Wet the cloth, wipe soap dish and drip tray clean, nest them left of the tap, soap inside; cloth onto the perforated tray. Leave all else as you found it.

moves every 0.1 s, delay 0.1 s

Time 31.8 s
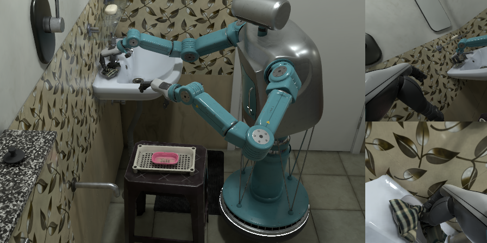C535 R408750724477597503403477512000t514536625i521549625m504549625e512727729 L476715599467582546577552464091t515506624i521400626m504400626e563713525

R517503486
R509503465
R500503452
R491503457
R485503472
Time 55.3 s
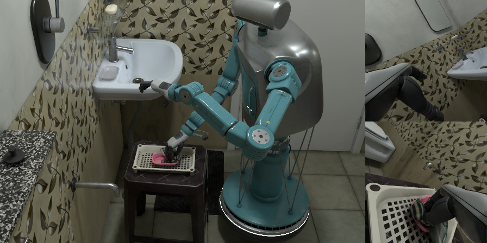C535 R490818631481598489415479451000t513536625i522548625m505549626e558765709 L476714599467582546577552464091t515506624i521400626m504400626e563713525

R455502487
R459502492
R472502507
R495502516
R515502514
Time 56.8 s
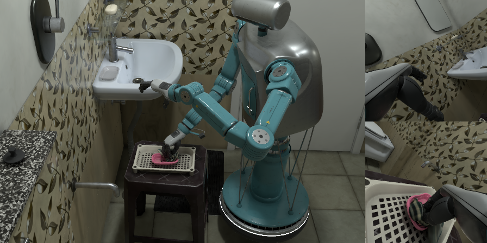C535 R487818633482598489415479451000t513536625i522548625m505549626e556764711 L476715599467582546578552464091t515506624i521400626m504400626e563713525

hold
hold
R479502490
R460502481
R458502490
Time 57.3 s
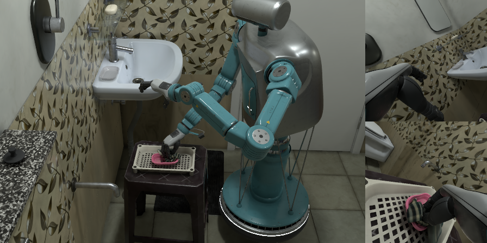C535 R484818632482598489415479451000t513536625i522548625m505549626e554764709 L476714599467582546577552464091t515506624i521400626m504400626e563713525

R472502507
R495502517
R516503514
R534503496
R543503482e527509495
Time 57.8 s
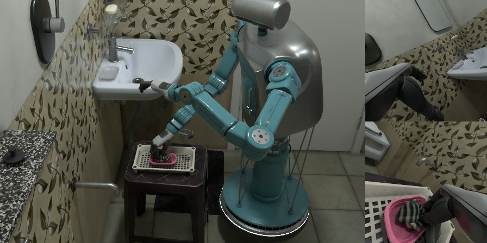C535 R475818633482598489415479451000t513536625i522548625m505549626e548762707 L475715599467582546578552464091t515506624i521400626m504400626e563713525

R541502487
R530502503
R508502515
R487503515
R467503500
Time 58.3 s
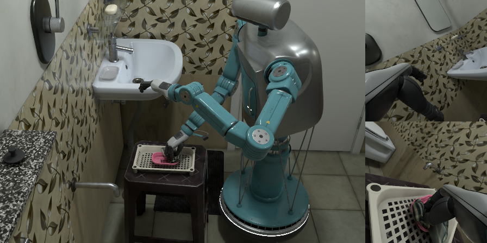C535 R490818631481598489415479451000t513536625i522548625m505549626e558765709 L476714599467582546577552464091t515506624i521400626m504400626e563713525

R456502487
R459502492
R472502507
R495502516
R515503514
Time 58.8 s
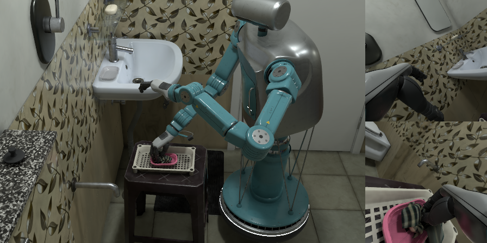C535 R473818630482598490415479451000t513536625i522548625m505549626e545761704 L475715599467582546578552464091t515506624i521400626m504400626e563713525

R534503496e522509507
R543503482
R541502488
R530502504
R508503515
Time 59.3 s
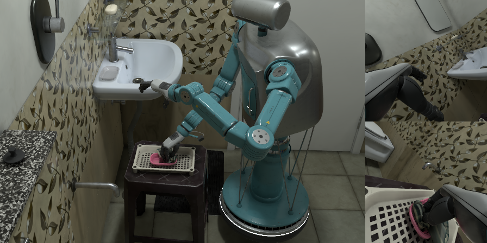C535 R488818628482598489415479451000t513536625i522549625m505549626e556764707 L476715599467582546578552464091t515506624i521400626m504400626e563713525

R487503514
R467503502
R456503490
R459502493
R472502505
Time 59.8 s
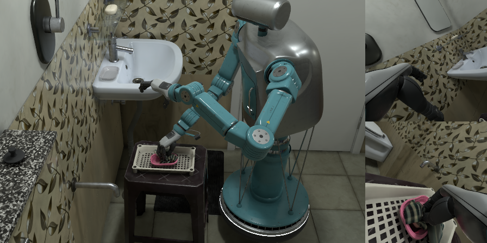C535 R479818630482598489415479451000t513536625i522548625m505549626e550763706 L476714599467582546577552464091t515506624i521400626m504400626e563713525

R494502512
R515503511
R535503499e523509509
R544503489
R541502491
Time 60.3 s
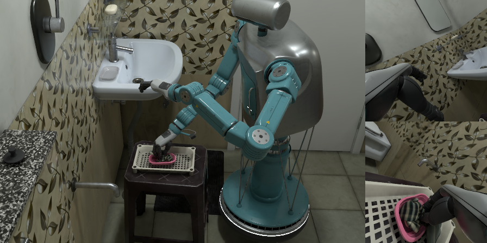C535 R479818632482598489415479451000t513536625i522549625m505549626e550763708 L476715599467582546577552464091t515506624i521400626m504400626e563713525

R530502500
R508503508
R488503509
R477503505
R476500499
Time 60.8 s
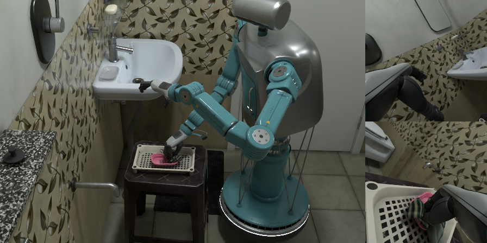C535 R488818631481598489415479451000t513536625i522549625m505549626e557765709 L476715599467582546577552464091t515506624i521400626m504400626e563713525

R484490498
R493476501
R498462506t505531486i497481490m500490494
R499454511t504524491i498486493m500492496e491496518
R498452518t504523491
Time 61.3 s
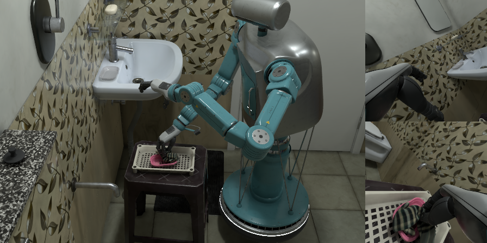C535 R482809632482598490415479452000t513536625i522549625m505549626e551763710 L475715599467582546577552464091t515506624i521400626m504400626e563713525

R498452524t504526489i498483492m499491495
R497452527t505530488i500480491m499490495
R497454527t506533485i499478489m500489494
R497461523t506536483i497477488m501488493
R498470518t506537481i497476487
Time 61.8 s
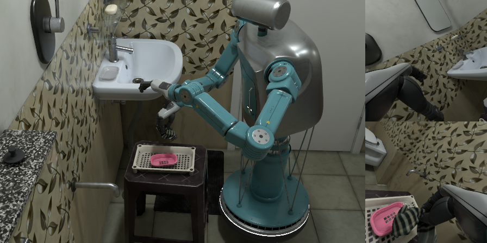C535 R481784644482598489415479451000t513536625i521549625m502548625e546760722 L475715599467582546577552464091t515506624i521400626m504400626e563713525

R499483510
Rt504531486i497481490m499490494
Rt503524491i498486493m498493496
Rt503520493i498488495m499494497
hold
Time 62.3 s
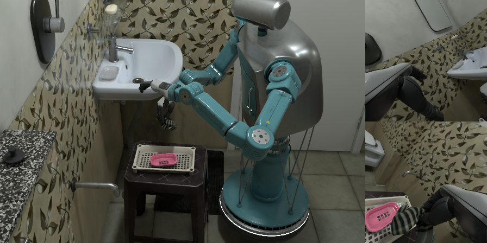C535 R480776648482598490415479451000t514536625i521549625m503548625e544758725 L475715599467582546578552464091t515506624i521400626m504400626e563713525

hold
hold
hold
hold
hold
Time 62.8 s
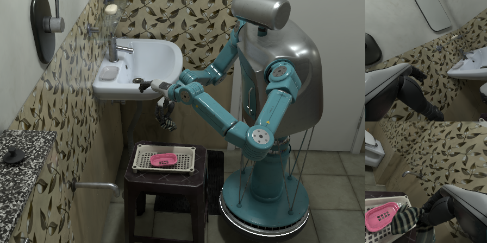C535 R480776648482598490415479451000t513535625i521549625m503549626e544758725 L475715599467582546578552464091t515506624i521400626m504400626e563713525

hold
hold
hold
hold
hold
